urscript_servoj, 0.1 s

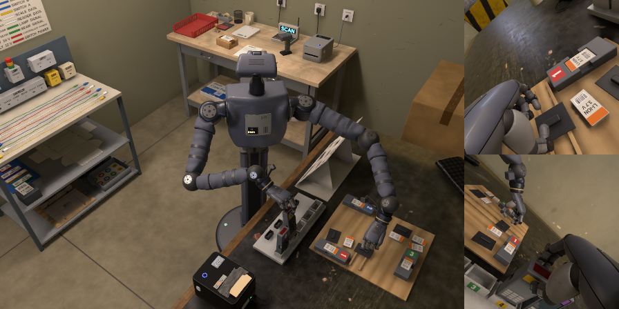R joints 47 21 -65 115 23 -58 28, 489 96 1039, 31 25 -92, 55 74 39, 21, tips 15 27 124, 24 63 125, 6 63 125, -10 43 56, -22 42 51. L joints 68 57 -91 57 127 -45 -60, 603 426 905, -4 -4 -100, -77 64 0, 15, tips 17 -26 107, 17 -68 108, 6 -44 74, -10 -40 66, -21 -39 59. Torso joints 790. Base. Camera 1597 -163 2362, -75 2 -66, 6 100 -4
servoj([0.8251, 0.3646, -1.1408, 2.0015, 0.4091, -1.0128, 0.4935]) # right
rq_move(199) # right
set_thumb([0.015, 0.027, 0.124]) # right
set_index([0.024, 0.063, 0.125]) # right
set_middle([0.006, 0.063, 0.125]) # right
set_ring([-0.010, 0.043, 0.056]) # right
set_little([-0.022, 0.042, 0.051]) # right
servoj([1.1923, 0.9925, -1.5847, 0.9874, 2.2089, -0.7936, -1.0433]) # left
rq_move(216) # left
set_thumb([0.017, -0.026, 0.107]) # left
set_index([0.017, -0.068, 0.108]) # left
set_middle([0.006, -0.044, 0.074]) # left
set_ring([-0.010, -0.040, 0.066]) # left
set_little([-0.021, -0.039, 0.059]) # left
set_torso([0.790])
set_base([0.000, 0.000, 0.0000])

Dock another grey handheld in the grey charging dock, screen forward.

servoj([0.8473, 0.3476, -1.1429, 1.9767, 0.4538, -1.0399, 0.4881]) # right
rq_move(239) # right
set_thumb([0.018, 0.064, 0.108]) # right
set_index([0.021, 0.045, 0.118]) # right
set_middle([0.005, 0.046, 0.117]) # right
servoj([1.1912, 0.9908, -1.5838, 0.9836, 2.2105, -0.7947, -1.0460]) # left
rq_move(215) # left
set_thumb([0.017, -0.025, 0.107]) # left
set_ring([-0.010, -0.040, 0.065]) # left
set_little([-0.022, -0.039, 0.058]) # left
set_base([0.000, 0.000, -0.0002])
